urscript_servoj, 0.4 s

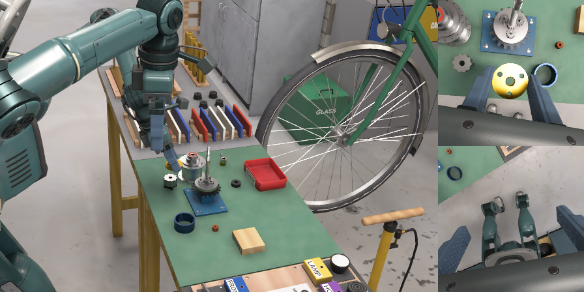R joints 150 22 -120 84 -36 97 -130, 402 -109 416, 0 0 -100, 0 -100 0, 110. L joints 113 50 -113 128 -106 76 89, 433 193 145, 41 6 -91, 16 -99 0, 43. Torso joints 404. Base. Camera 430 -971 904, 8 85 -52, 100 -6 7
servoj([2.6258, 0.3819, -2.0876, 1.4619, -0.6347, 1.6965, -2.2635]) # right
rq_move(0) # right
servoj([1.9802, 0.8798, -1.9719, 2.2381, -1.8543, 1.3201, 1.5545]) # left
rq_move(156) # left
set_torso([0.404])
set_base([0.000, 0.000, 0.0000])

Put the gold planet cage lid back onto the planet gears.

servoj([2.0529, 0.8577, -1.8772, 2.0094, -1.6808, 1.3770, 1.3016]) # left
rq_move(179) # left
